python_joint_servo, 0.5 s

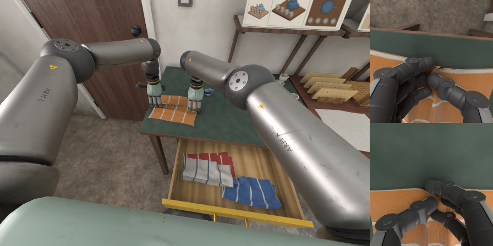R joints 98 -19 -141 31 -63 50 -31, 664 25 797, -3 0 -100, -100 -1 3, 4, tips 0 0 139, 23 2 143, 0 21 146, -23 4 144. L joints 100 19 -120 56 -73 23 -52, 672 235 798, -1 0 -100, 100 1 -1, 0, tips 0 4 140, 23 -5 144, 0 -12 146, -23 -5 144. Torso joints 611. Base. Camera 129 11 1331, 62 8 -78, 13 -99 0
right.servo_j([1.707, -0.340, -2.460, 0.547, -1.108, 0.866, -0.545])
right.gripper.move(0.004)
right.move_thumb(0.000, 0.000, 0.139)
right.move_index(0.023, 0.002, 0.143)
right.move_middle(0.000, 0.021, 0.146)
right.move_ring(-0.023, 0.004, 0.144)
left.servo_j([1.750, 0.340, -2.101, 0.983, -1.266, 0.401, -0.907])
left.gripper.move(0.000)
left.move_thumb(0.000, 0.004, 0.140)
left.move_index(0.023, -0.005, 0.144)
left.move_middle(0.000, -0.012, 0.146)
left.move_ring(-0.023, -0.005, 0.144)
torso.move(0.611)
base.move(0.000, 0.000, 0.000)

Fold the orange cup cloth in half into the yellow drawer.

right.servo_j([1.703, -0.344, -2.469, 0.539, -1.101, 0.866, -0.541])
right.gripper.move(0.000)
right.move_thumb(0.000, 0.005, 0.137)
right.move_index(0.023, -0.002, 0.142)
right.move_middle(0.000, 0.008, 0.143)
right.move_ring(-0.023, -0.001, 0.143)
left.servo_j([1.747, 0.337, -2.104, 0.975, -1.264, 0.404, -0.911])
left.move_thumb(0.000, -0.004, 0.138)
left.move_index(0.023, -0.002, 0.144)
left.move_middle(0.000, 0.000, 0.143)
left.move_ring(-0.023, -0.001, 0.143)
